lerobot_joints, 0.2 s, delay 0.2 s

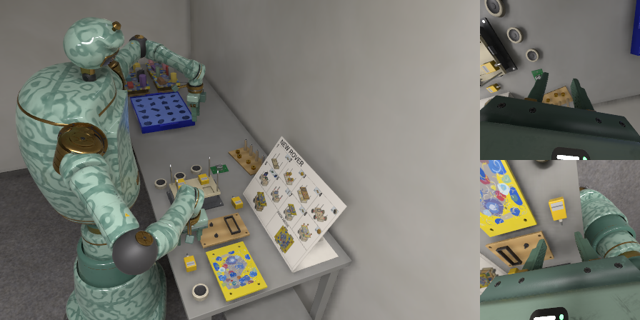R joints 73 62 -99 128 91 -79 -12, 322 -223 102, -3 16 -99, -98 -22 -1, 56. L joints 106 80 -107 122 118 -99 57, 371 371 226, 1 -1 -100, 26 96 0, 45. Torso joints 367. Base. Camera 326 -1008 1008, 15 79 -59, 99 -14 6
{"right_j1.pos": 73.3, "right_j2.pos": 62.4, "right_j3.pos": -99.1, "right_j4.pos": 128.1, "right_j5.pos": 90.5, "right_j6.pos": -78.7, "right_j7.pos": -11.9, "right_grip.pos": 51, "left_j1.pos": 105.6, "left_j2.pos": 79.5, "left_j3.pos": -107.5, "left_j4.pos": 122.2, "left_j5.pos": 117.5, "left_j6.pos": -98.5, "left_j7.pos": 57.3, "left_grip.pos": 41, "t1.pos": 366.6, "forward.pos": 0.0, "left.pos": 0.0, "turn_left.pos": 0.0}

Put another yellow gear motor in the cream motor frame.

{"right_j1.pos": 68.3, "right_j2.pos": 66.3, "right_j3.pos": -99.8, "right_j4.pos": 122.4, "right_j5.pos": 85.7, "right_j6.pos": -72.6, "right_j7.pos": -21.9, "right_grip.pos": 51, "left_j1.pos": 105.6, "left_j2.pos": 79.5, "left_j3.pos": -107.5, "left_j4.pos": 122.2, "left_j5.pos": 117.5, "left_j6.pos": -98.6, "left_j7.pos": 57.4, "left_grip.pos": 41, "t1.pos": 366.5, "forward.pos": 0.1, "left.pos": -0.1, "turn_left.pos": 0.0}
